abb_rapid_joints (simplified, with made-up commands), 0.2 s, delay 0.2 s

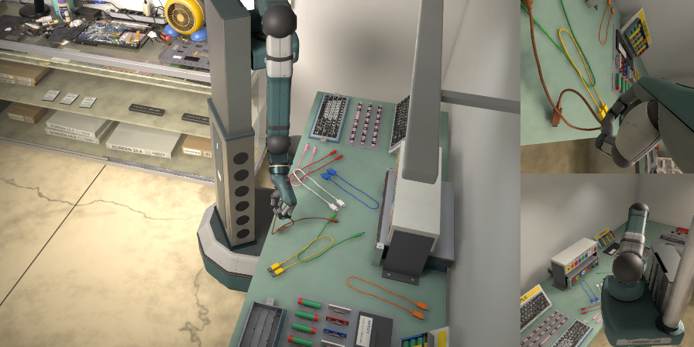R joints 106 67 102 -35 -42, -111 -547 86, -46 -13 -88, 28 -96 0, 0, tips 17 41 105, 20 49 107, 7 45 63. Torso joints 858. Base. Camera -495 -1496 1255, 24 68 -69, 95 -33 0
MoveAbsJ [106.3,67.4,101.8,-34.6,-42.0], v10, fine, tool0;
g_MoveTo 0.0;
Set_thumb [17.4,41.0,104.9];
Set_index [19.6,49.0,107.1];
Set_middle [6.7,45.1,62.7];
Set_torso [858.4];
Set_base [0.0,0.0,0.0];

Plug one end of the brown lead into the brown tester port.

MoveAbsJ [105.4,76.5,88.9,-31.4,-42.6], v300, fine, tool0;
g_MoveTo 0.3;
Set_thumb [21.6,61.7,89.1];
Set_index [24.8,28.5,89.5];
Set_middle [6.7,44.3,63.3];
